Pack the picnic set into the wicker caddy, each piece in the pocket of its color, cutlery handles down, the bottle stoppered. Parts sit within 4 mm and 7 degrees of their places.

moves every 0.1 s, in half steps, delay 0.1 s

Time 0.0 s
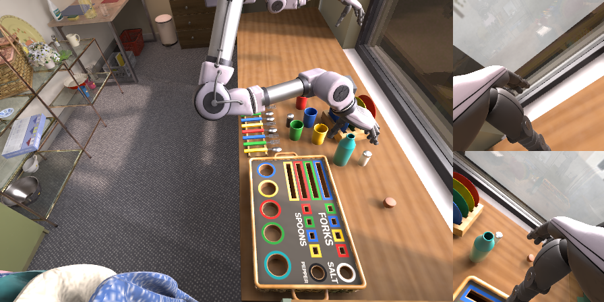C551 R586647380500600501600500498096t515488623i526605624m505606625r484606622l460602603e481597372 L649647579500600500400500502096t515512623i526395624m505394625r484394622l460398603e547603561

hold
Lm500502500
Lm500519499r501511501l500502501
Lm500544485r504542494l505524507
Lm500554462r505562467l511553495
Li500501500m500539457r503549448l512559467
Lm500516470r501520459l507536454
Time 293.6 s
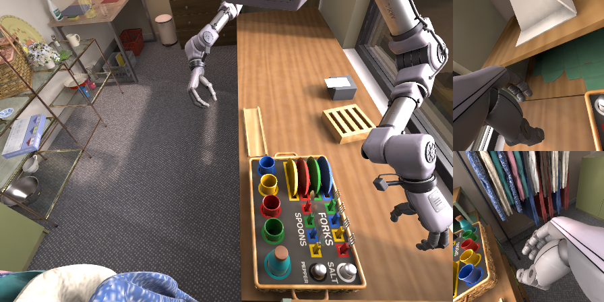C551 R469646434557568455429514431026t515526625i522567625m505567625r487568622l467568609e505581535 L600655304502600500452501587059t514490624i524416625m505416626r489460566l473463559e623595399

done
